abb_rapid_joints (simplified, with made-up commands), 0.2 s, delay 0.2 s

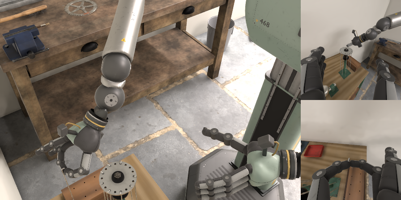R joints 99 16 -125 73 -28 -20 -133, 812 -65 1050, 74 16 -65, 20 -98 -1, 0, tips 0 -10 129, 23 89 140, 0 4 131, -23 89 140. L joints -47 106 18 130 19 -3 172, 554 175 1193, 68 -70 -20, -71 -70 3, 126, tips 0 76 145, 23 -74 147, 0 -74 147, -23 -74 147. Torso joints 834. Base. Camera 867 410 1761, -40 -57 -72, -83 56 1
T_ROB_R: MoveAbsJ [99.2,15.8,-124.8,73.2,-27.8,-19.8,-132.6], v10, fine, tool0;
T_ROB_R: g_MoveTo 0.0;
T_ROB_R: Set_thumb [0.0,-9.8,129.4];
T_ROB_R: Set_index [23.0,88.6,140.1];
T_ROB_R: Set_middle [0.0,4.4,131.4];
T_ROB_R: Set_ring [-23.0,88.5,140.1];
T_ROB_L: MoveAbsJ [-46.8,106.2,18.1,130.2,19.1,-2.7,172.1], v10, fine, tool0;
T_ROB_L: g_MoveTo 126.1;
T_ROB_L: Set_thumb [0.0,75.7,144.9];
T_ROB_L: Set_index [23.0,-74.1,146.5];
T_ROB_L: Set_middle [0.0,-74.1,146.5];
T_ROB_L: Set_ring [-23.0,-74.1,146.5];
Set_torso [834.0];
Set_base [0.0,0.0,0.0];

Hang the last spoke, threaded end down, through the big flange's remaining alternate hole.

T_ROB_R: MoveAbsJ [103.2,16.7,-123.0,75.4,-31.7,-18.2,-131.4], v200, fine, tool0;
T_ROB_R: Set_thumb [0.0,-3.1,124.4];
T_ROB_R: Set_index [23.0,83.8,142.9];
T_ROB_R: Set_middle [0.0,-7.6,123.4];
T_ROB_R: Set_ring [-23.0,83.6,142.5];
T_ROB_L: MoveAbsJ [-46.8,106.1,18.1,130.3,19.1,-2.7,172.0], v10, fine, tool0;
